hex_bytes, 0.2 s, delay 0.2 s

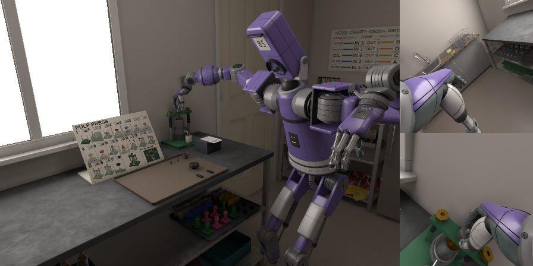R -146 383 1814, 1 100 0, -78 1 63, 24, tips 14 28 124, 24 67 125, 6 67 125, -10 41 57. L 370 289 686, 0 100 0, 84 0 55, 96, tips 15 12 123, 21 -106 124, 4 -106 125, -13 -107 122. Base. Camera 611, -1 29 96, 100 3 0

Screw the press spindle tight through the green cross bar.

8038077FF7FC80CCA3E777F078D82680383780D802820817800800800800800800800800800000800800800800800800800800800800800800800800800
